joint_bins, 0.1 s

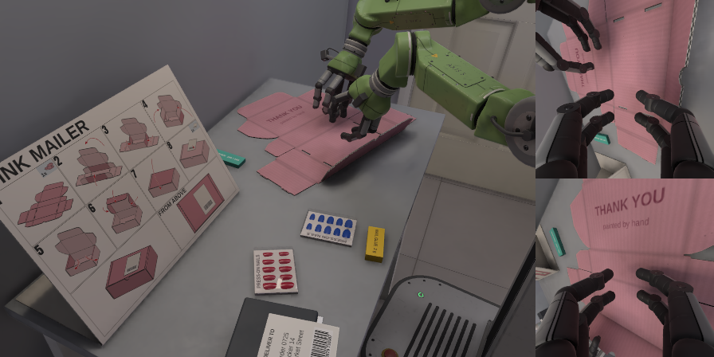R joints -1 -24 81 18 58 -83 116, 496 -62 53, 14 52 -84, -17 -82 -54, 31, tips 18 -23 147, 18 24 147, -18 26 147, -18 -23 147. L joints -33 -48 48 95 11 -74 39, 395 41 88, 53 -16 -84, -80 24 -55, 30, tips 19 23 146, 18 -23 147, -18 -23 147, -18 23 147. Torso joints 782. Base. Camera 33 893 612, 45 -66 -60, -83 -56 0

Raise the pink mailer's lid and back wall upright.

140 136 122 125 136 122 117 62 128 128 128 128 128 128 128 128 128 128 128 128 129 137 128 119 131 126 128 60 128 128 128 128 128 128 128 128 128 128 128 128 128 128 128 128
